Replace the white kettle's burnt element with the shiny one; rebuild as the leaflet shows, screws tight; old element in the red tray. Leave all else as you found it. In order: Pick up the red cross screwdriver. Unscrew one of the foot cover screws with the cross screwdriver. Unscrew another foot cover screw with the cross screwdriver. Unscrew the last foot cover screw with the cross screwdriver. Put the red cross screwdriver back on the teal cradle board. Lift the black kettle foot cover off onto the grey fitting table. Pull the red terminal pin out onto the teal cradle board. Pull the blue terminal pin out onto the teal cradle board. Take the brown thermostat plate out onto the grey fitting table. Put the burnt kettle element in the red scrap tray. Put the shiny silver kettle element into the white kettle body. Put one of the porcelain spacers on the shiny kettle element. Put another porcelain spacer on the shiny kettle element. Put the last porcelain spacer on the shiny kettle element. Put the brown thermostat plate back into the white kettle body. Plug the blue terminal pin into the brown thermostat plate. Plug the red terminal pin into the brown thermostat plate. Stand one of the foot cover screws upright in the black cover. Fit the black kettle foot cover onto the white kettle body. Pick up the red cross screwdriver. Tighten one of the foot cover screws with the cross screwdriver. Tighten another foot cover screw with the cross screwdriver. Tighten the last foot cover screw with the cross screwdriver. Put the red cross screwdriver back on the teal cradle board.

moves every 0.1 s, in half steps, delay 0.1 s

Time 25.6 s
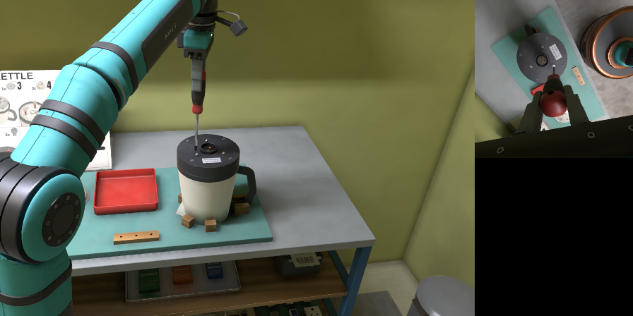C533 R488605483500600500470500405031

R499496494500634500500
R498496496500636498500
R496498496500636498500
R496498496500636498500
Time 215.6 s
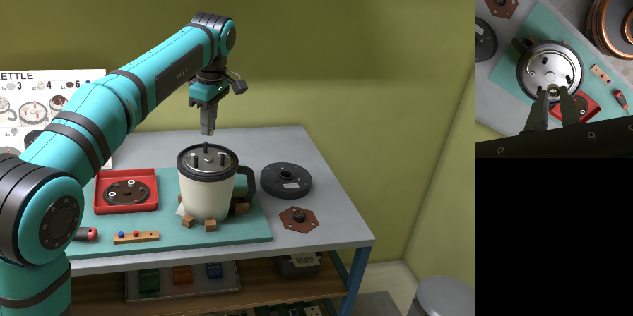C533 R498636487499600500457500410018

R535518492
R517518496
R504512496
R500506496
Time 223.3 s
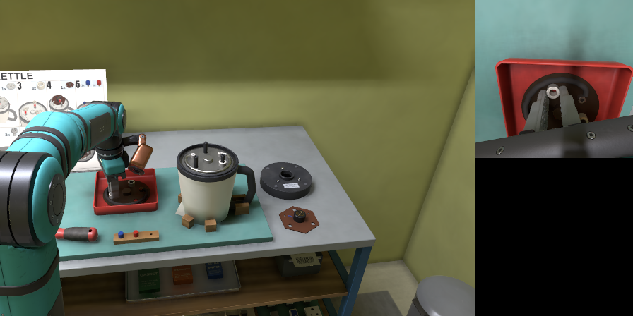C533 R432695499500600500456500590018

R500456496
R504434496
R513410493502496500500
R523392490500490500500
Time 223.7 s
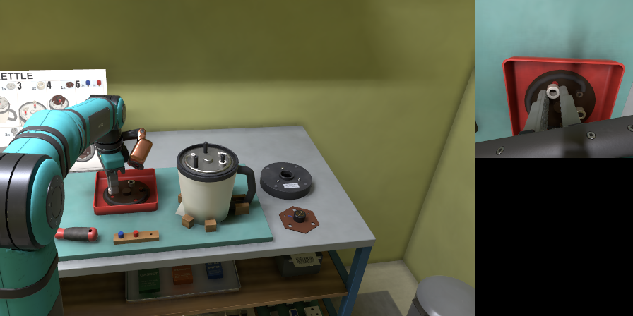C533 R432690499500600500456500590018

R534380488500488500500
R540376486500486500500
R550376483500484500500
R562382481500482500500
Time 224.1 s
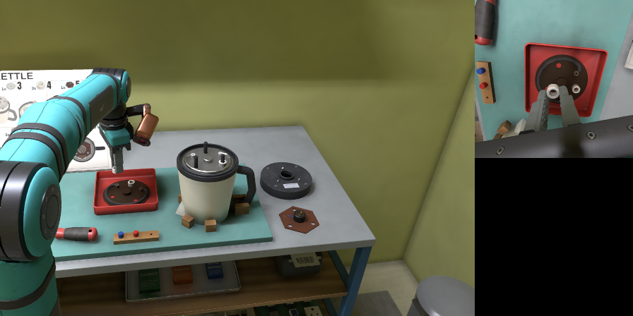C533 R437670498500600500450500587018

R577394478500482500500
R591408474500484500500
R604422469500484500500
R614436466500484498500
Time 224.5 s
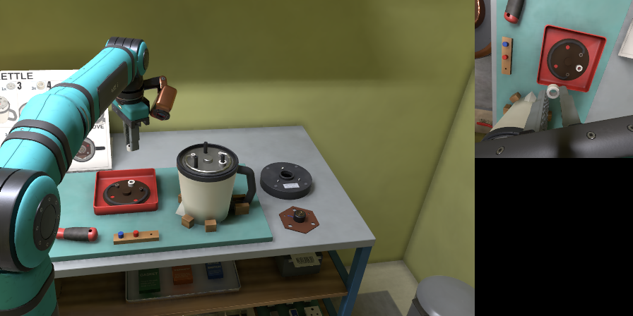C533 R451650494499600500440499580018

R619448465500484498500
R623456463498484498500
R619460465500486498500
R608464468500486498500
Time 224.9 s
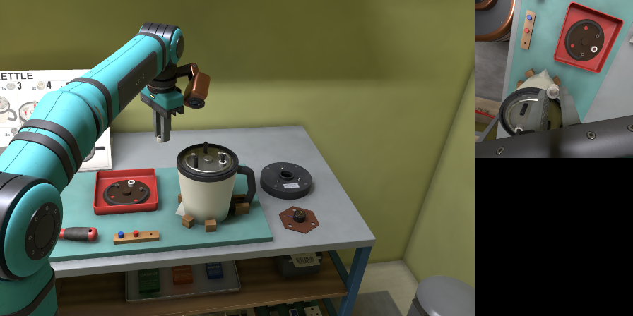C533 R472641488499600500433499574018

R587474473500490498500
R565488479500492498500
R540504486
R521512492
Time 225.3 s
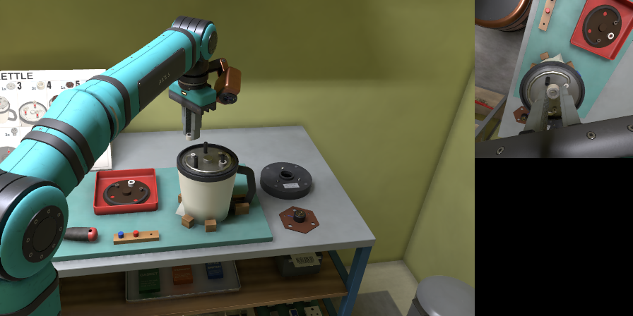C533 R485637485500600500429499570018

R509512495
hold
hold
hold
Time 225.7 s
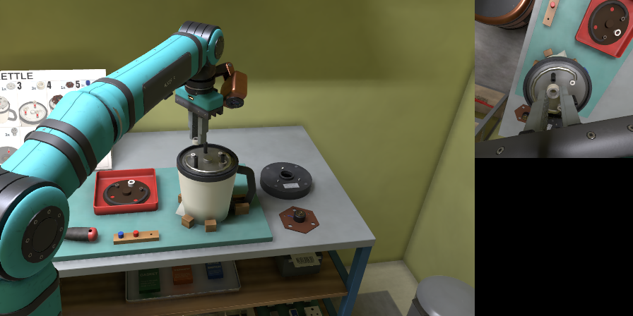C533 R488640484500600500428500570018

R498508498
R498520498
R498534498
R498540498
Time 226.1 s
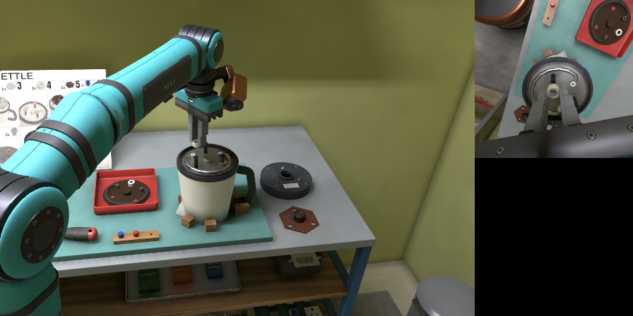C533 R488643484500600500428500570018

R498536498
R500528498500498500500
R500524496
R500524496
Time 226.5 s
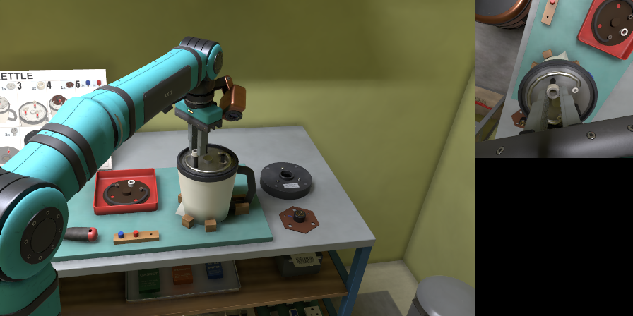C533 R488648484500600500428500569018

R500530498
R498534498
R498532498
R498522498
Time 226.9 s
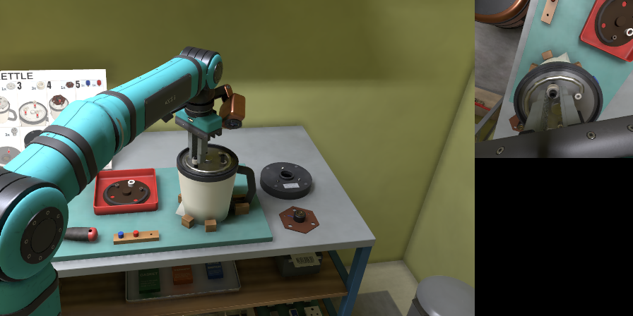C533 R488655484500600500428500569018

R500512496
hold
hold
hold
R498498498500500500510
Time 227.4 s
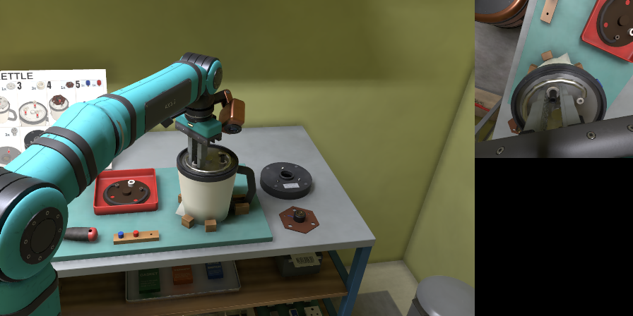C533 R488656484500600500428500569018

R498498498500500500509
hold
hold
R500490498
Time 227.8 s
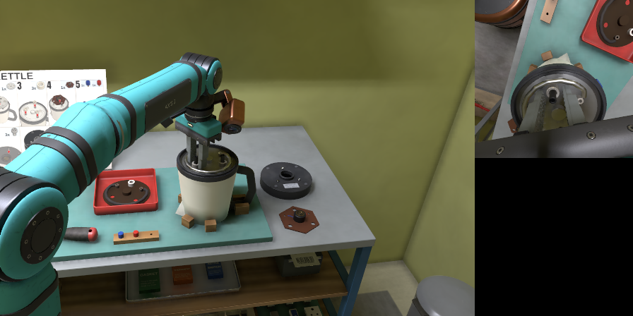C533 R488657484500600500428500569027

R500478498
R498458498
R496438498
R487432505500498500500
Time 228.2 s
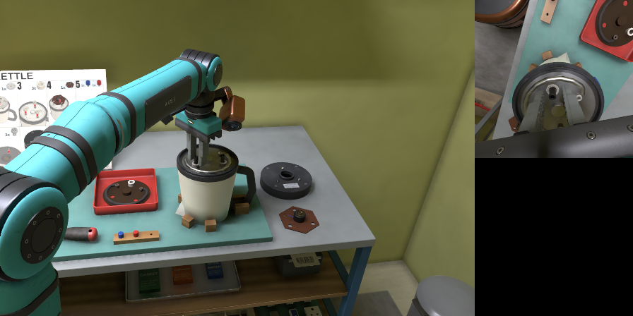C533 R488654484500600500428500569027

R472440513500494500500
R451460529500486500500
R427478542500480500500
R410496555500474500500
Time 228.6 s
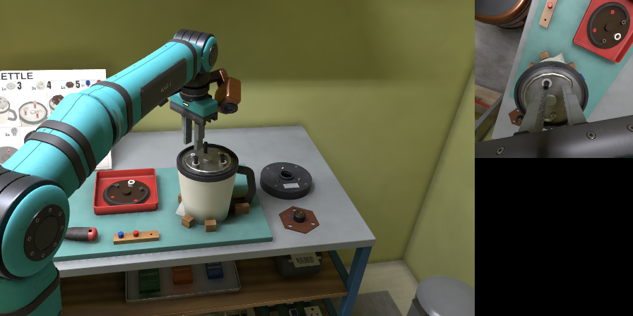C533 R484644486500600500425500567027

R397514561500470500500
R397536563500468500500
R401560558500466502500
R412582551502468502500
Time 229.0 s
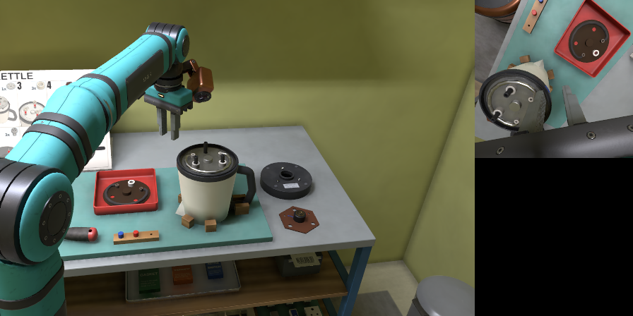C533 R468646497501600499415501553027

R423598544502468502500
R429608541502468502500
R433610539502468500500
R436610537500470500500
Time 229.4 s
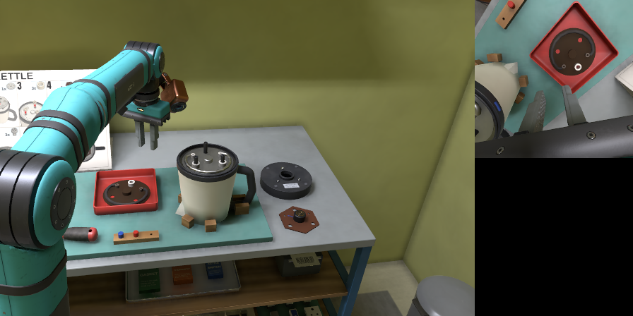C533 R452664507500600500406500533027

R440602534500472500500
R453592527502478502500
R468578519502486502500
R481558508502492500500
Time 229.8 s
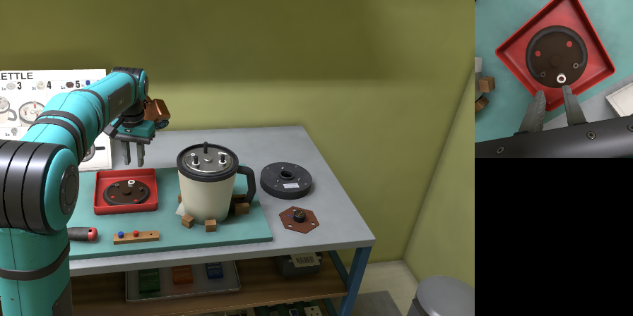C533 R442682513500600499402500518027

R490542503
R496524500
hold
hold
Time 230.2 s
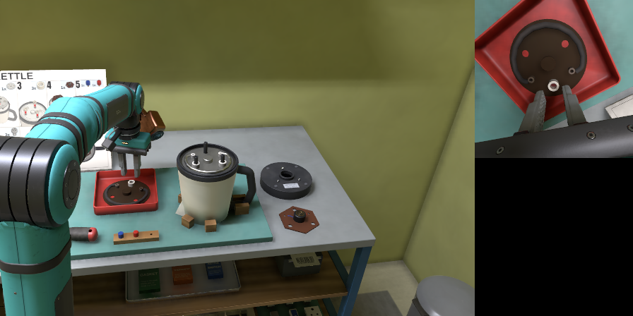C533 R441689514501600500401501515027

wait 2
R498498498
R498502498
R498508496
R500516496
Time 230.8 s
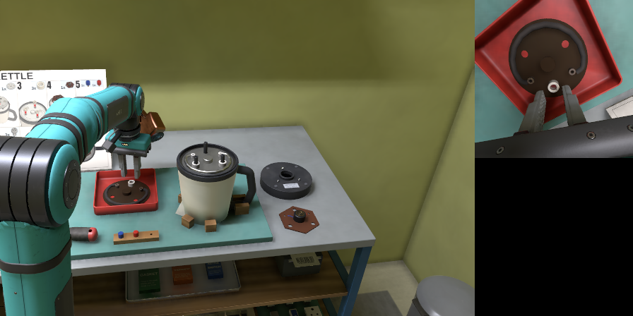C533 R441690514501600500401501515027

R500524496
R500526496
R498520496
R498512498
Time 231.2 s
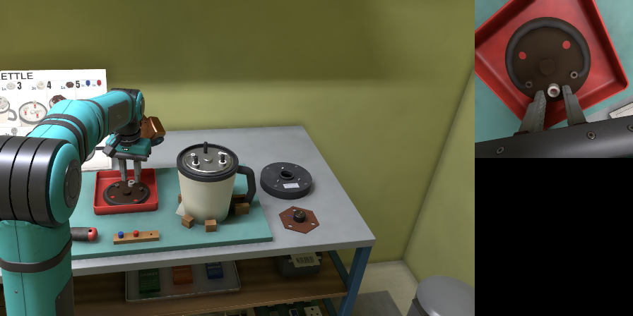C533 R441694513500600500401501515027

hold
R500500498
hold
R500496498500500502495
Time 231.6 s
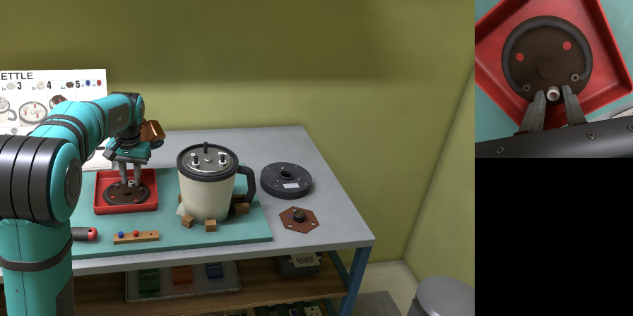C533 R441695513501600500401501515027

hold
R500496498500500500495
hold
R498498496500500500495
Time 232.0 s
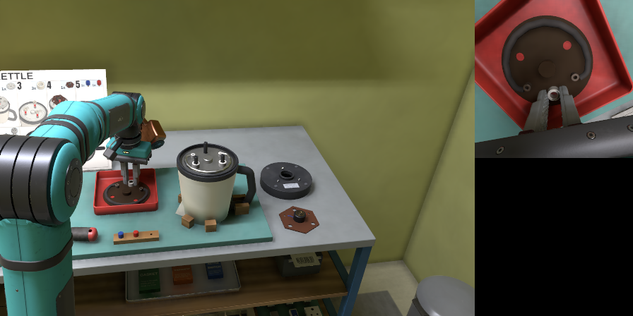C533 R441695514500600500401500515018

R498498498
R500490498
R500476498
R504456496
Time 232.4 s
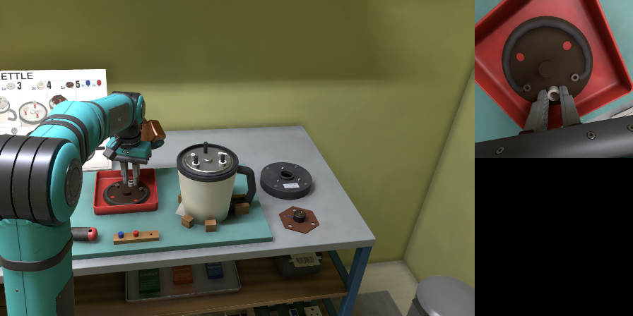C533 R441694513500600500401500515018

R511434493502498500500
R527414491500494500500
R548398485500488500500
R564392481500484500500
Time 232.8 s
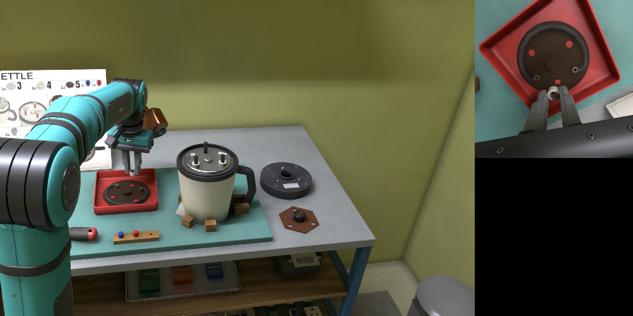C533 R443683513500600500401500513018

R575388478500482500500
R579386476500482498500
R579388476500482498500
R581390477500482498500
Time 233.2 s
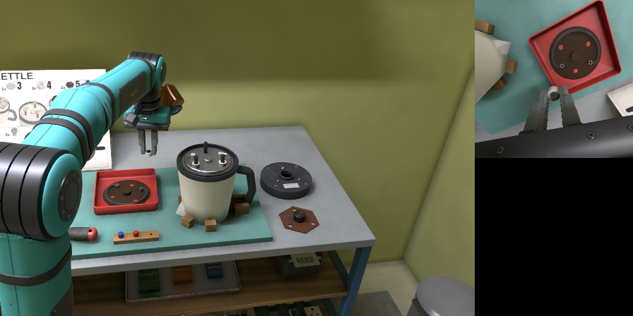C533 R456665509500600500400500503018

R583392477500482500500
R591398474500482500500
R600410471500482500500
R606426469498482498500
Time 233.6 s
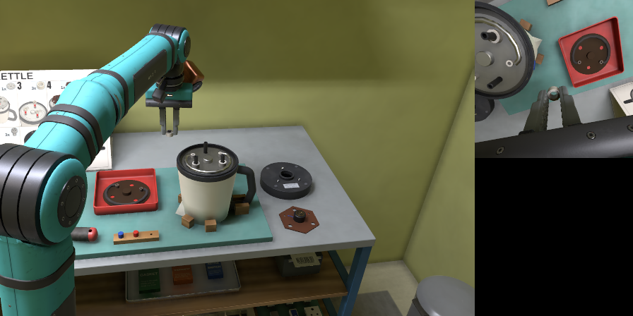C533 R474645505499600500400499491018

R604444471498484498500
R589464476500488498500
R567484479500492498500
R542500486500494498500
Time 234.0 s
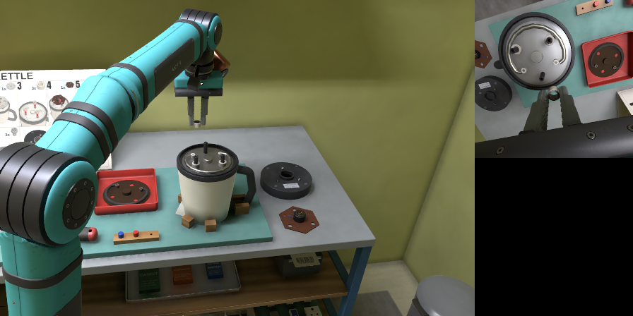C533 R490638501500600500402500483018

R521510492
R509512495500498500500
hold
R500502496
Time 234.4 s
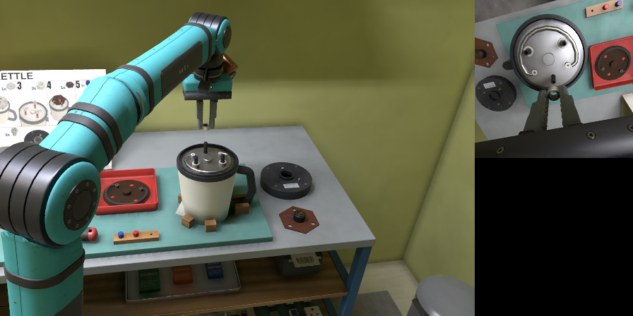C533 R492640500500600500402500481018

hold
hold
hold
R500506498
R500518498
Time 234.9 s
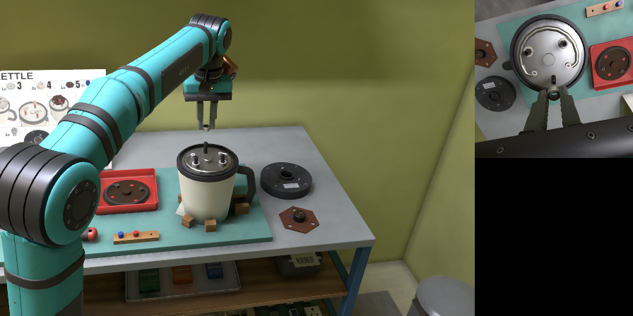C533 R492640500500600500402500481018

R500532498
R498540498
R498536498
R498528496
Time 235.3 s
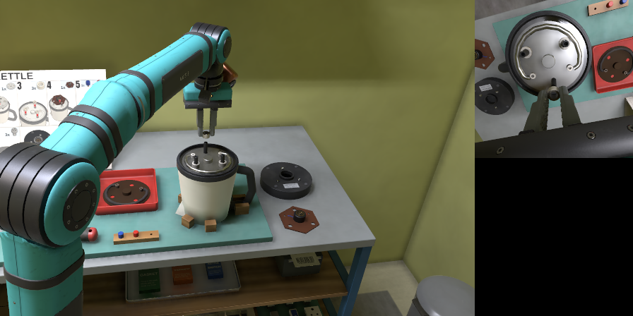C533 R492647500500600500402500481018

R500522496
R500524496
R500530498
R498536498
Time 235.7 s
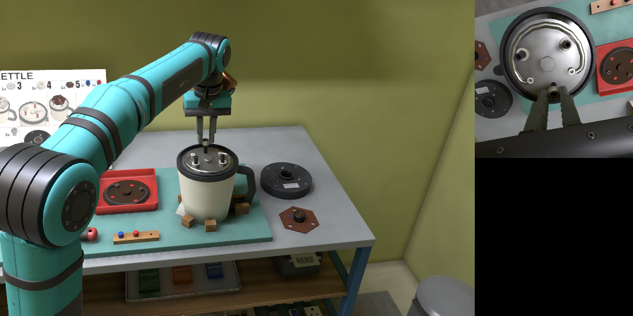C533 R492651500500600500402500481018

R498532498
R498522498
R500512498
hold
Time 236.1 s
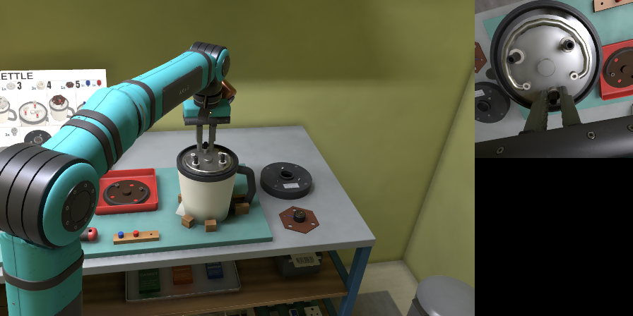C533 R492656500500600500402500481018

hold
R500498496500500500510
R500498496500500500509
hold
